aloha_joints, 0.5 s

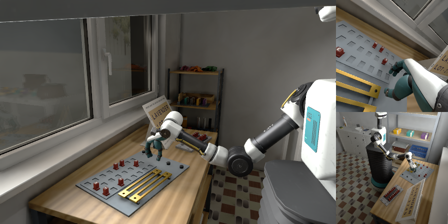R joints 40 -1 81 -18 -83 25, 623 -270 84, -1 0 -100, 88 -47 -1, 43, tips 15 18 124, 24 76 126, 6 76 125, -10 40 66, -21 39 59. Torso joints 287. Base. Camera 346 625 544, 22 -94 -25, -97 -24 2
[0.691, -0.020, 1.411, -0.308, -1.448, 0.444, 0.45, 0.015, 0.018, 0.124, 0.024, 0.076, 0.126, 0.006, 0.076, 0.125, -0.010, 0.040, 0.066, -0.021, 0.039, 0.059, 0.287, 0.000, 0.000, 0.000]

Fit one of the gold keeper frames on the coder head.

[0.781, -0.168, 1.226, -0.464, -1.378, 0.529, 0.44, 0.015, 0.018, 0.124, 0.024, 0.076, 0.126, 0.006, 0.075, 0.125, -0.010, 0.040, 0.066, -0.021, 0.039, 0.059, 0.287, 0.000, 0.000, 0.000]
